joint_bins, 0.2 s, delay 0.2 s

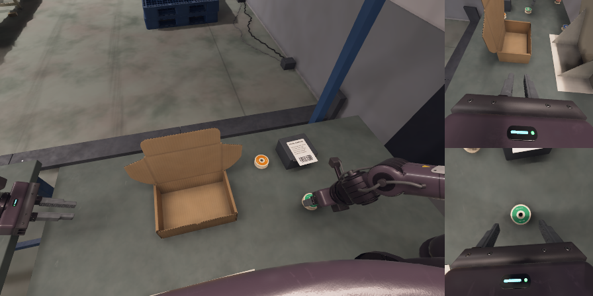R joints 42 90 -88 114 -29 -21 101, 341 -398 83, 27 0 -96, 1 -100 0, 85. L joints 61 80 -82 89 -60 45 12, 416 322 219, 0 -77 -64, -100 0 0, 21. Torso joints 842. Base. Head -13 53. Camera 126 -16 765, 58 -13 -80, -22 -97 0

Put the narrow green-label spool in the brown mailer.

123 110 126 106 137 130 123 172 128 128 128 128 128 128 128 49 128 128 128 128 128 128
